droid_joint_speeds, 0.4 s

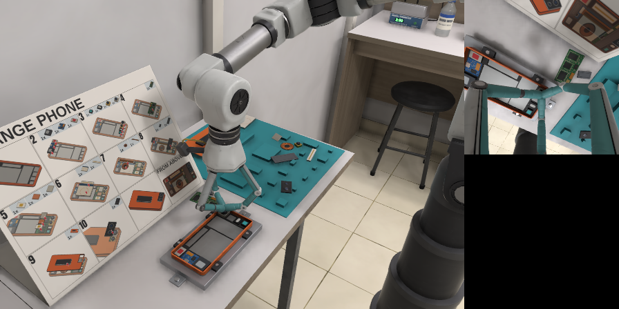R joints 73 6 -102 83 -106 75 -7, 411 125 10, 0 0 -100, -4 -100 0, 0, tips 0 -4 166, 4 3 167, -5 3 167. Torso joints 436. Base. Camera 51 680 626, 43 -70 -56, -84 -54 3

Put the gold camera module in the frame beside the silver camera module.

[0.07, 0.02, 0.04, 0.08, 0.05, 0.06, 0.03, 1.00, 0.000, 0.002, 0.000, 0.000, 0.000, 0.000, 0.000, 0.000, 0.000, 0.001, 0.001, 0.000, 0.000]
